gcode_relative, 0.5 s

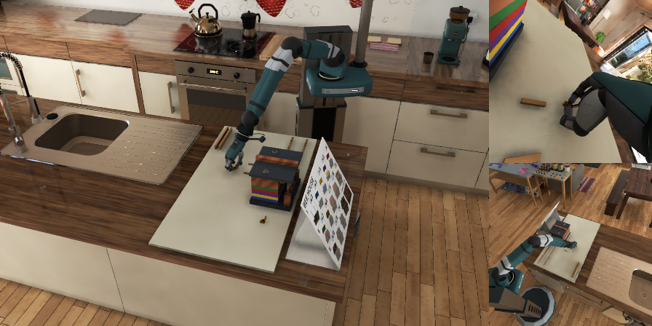R 534 -508 24, 3 -3 -100, 66 -75 4, 3, tips 18 33 106, 18 58 108, 7 44 65. Base. Camera 2126 -507 1227, -81 2 -59, 4 100 -2

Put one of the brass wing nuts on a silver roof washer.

G91 G1 X22.7 Y47.3 Z90.3 A-0.2 B-0.3 C4.3 S0.0
M100 (middle) 0.0 1.0 -1.5
